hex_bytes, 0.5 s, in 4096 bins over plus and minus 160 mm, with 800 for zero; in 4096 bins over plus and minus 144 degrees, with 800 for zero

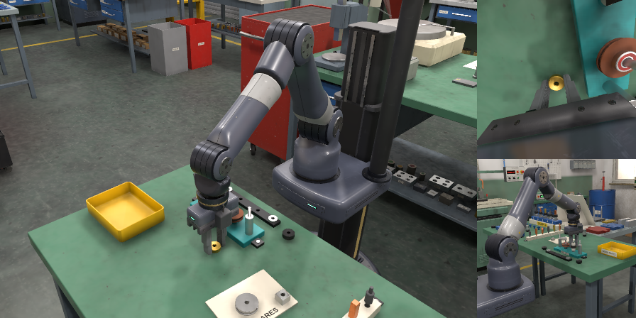R -52 641 704, 0 100 0, 74 0 67, 29. Base. Camera 1475, 0 51 86, 100 -1 0

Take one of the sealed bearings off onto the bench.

8017FE7977FF801800B00800800800
